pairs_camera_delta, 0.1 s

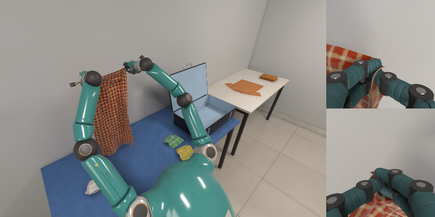R -231 -262 1024, -59 -11 80, 68 46 57, 0, tips 0 -6 144, 12 0 146, -12 5 147. L -446 -156 872, -60 -11 79, -23 -92 -31, 0, tips 0 -6 141, 12 -7 148, -12 -6 148. Base. Camera 1011, -1 -83 -56

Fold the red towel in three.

R: position x=+0 y=+1 z=-1 rotation rx=+10.2 ry=+1.7 rz=-13.5 thumb thumb_x=+0 thumb_y=+30 thumb_z=-20 index index_x=+0 index_y=-24 index_z=-15 middle middle_x=+0 middle_y=-28 middle_z=-17 | L: position x=+0 y=+0 z=+0 thumb thumb_x=+0 thumb_y=-23 thumb_z=-18 index index_x=+0 index_y=+28 index_z=-17 middle middle_x=+0 middle_y=+30 middle_z=-18 | base forward=+0 left=+0 turn_left=+0.0
